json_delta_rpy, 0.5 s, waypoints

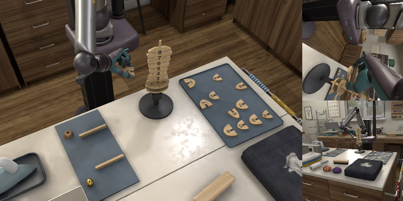R 384 0 1076, 34 69 -64, -91 42 -4, 31, tips 14 16 124, 15 79 125, 7 45 63, -10 43 56, -22 42 51. Base. Camera 1211 -395 1950, -57 33 -75, 49 87 1

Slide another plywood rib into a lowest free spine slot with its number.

{"arm": {"position": {"x": 44.0, "y": 9.6, "z": -11.3}, "rotation": {"roll": 6.7, "pitch": 0.9, "yaw": 12.2}, "grip": 0.16, "thumb": {"thumb_x": 1.0, "thumb_y": 12.1, "thumb_z": -1.4}, "index": {"index_x": 1.9, "index_y": -12.0, "index_z": -1.2}, "middle": {"middle_x": 0.0, "middle_y": 0.1, "middle_z": 0.0}, "ring": {"ring_x": -0.1, "ring_y": 0.2, "ring_z": 0.0}, "little": {"little_x": 0.7, "little_y": -0.8, "little_z": 0.5}}, "base": {"forward": 0.0, "left": 0.1, "turn_left": 0.0}}
